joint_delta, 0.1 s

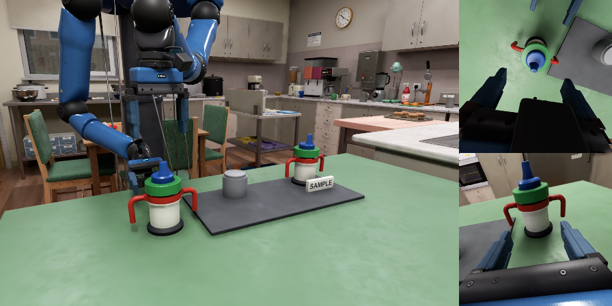R joints -32 -24 98 -97 -38 -74, 455 -141 65, 98 -11 -14, -11 -99 0, 80. L joints -37 50 62 0 -113 -139, 565 -153 227, 0 0 -100, -6 100 0, 94. Torso joints 723. Camera 1127 -340 326, -81 52 -25, 54 84 1

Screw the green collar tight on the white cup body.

done
